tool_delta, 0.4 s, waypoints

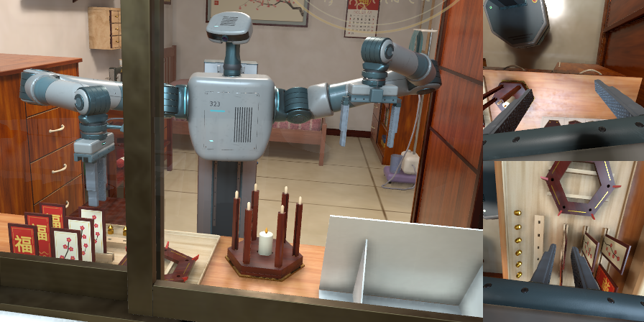R -357 475 1213, 1 100 0, -19 0 -98, 32. L 374 333 1378, 0 100 0, 100 0 5, 128. Base. Camera 655, 1 28 96, 100 -4 0

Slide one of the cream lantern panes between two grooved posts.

R483506555500500494500 L499500500 B500500500
